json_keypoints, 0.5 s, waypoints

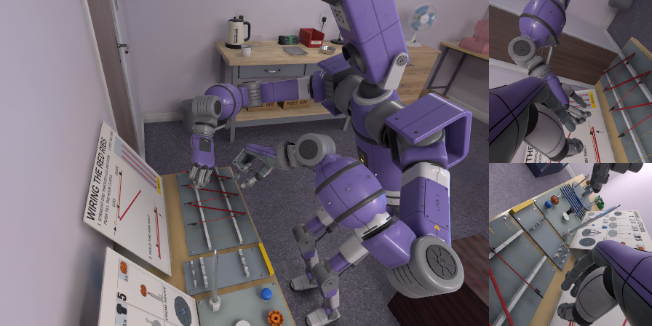R 592 -28 148, 35 0 -94, -1 100 0, 17, tips 15 30 124, 24 63 126, 6 62 125, -10 40 66. L 494 90 234, 59 1 -80, -22 96 -15, 5, tips 15 -32 125, 15 -61 125, 6 -43 74, -10 -40 66. Base. Camera 671 625 710, -26 -76 -60, -96 28 7
{"right": {"points": [550.6, -28.5, 260.8, 592.4, -46.7, 148.3, 591.9, -9.6, 148.2], "thumb": [15.2, 30.5, 124.5], "index": [23.7, 62.9, 125.5], "middle": [6.1, 62.3, 125.5], "ring": [-10.0, 39.9, 66.0]}, "left": {"points": [422.4, 89.3, 330.7, 490.9, 102.0, 232.2, 496.3, 78.1, 236.0], "thumb": [15.2, -32.4, 124.7], "index": [15.5, -60.9, 125.0], "middle": [6.2, -43.5, 74.5], "ring": [-9.8, -40.4, 65.8]}, "base": [0.0, 0.0, 0.000]}

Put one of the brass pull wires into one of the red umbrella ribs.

{"right": {"points": [580.9, 5.8, 197.6, 618.5, -11.9, 83.5, 618.0, 25.1, 83.6], "index": [23.9, 62.5, 124.8], "middle": [6.0, 62.5, 125.6], "ring": [-10.0, 39.9, 65.9]}, "left": {"points": [354.1, 89.9, 147.0, 438.3, 102.8, 61.6, 438.5, 77.7, 61.6], "thumb": [15.3, -32.6, 124.8], "index": [15.9, -61.3, 126.0], "middle": [6.1, -43.2, 74.8], "ring": [-9.8, -40.4, 66.6]}}
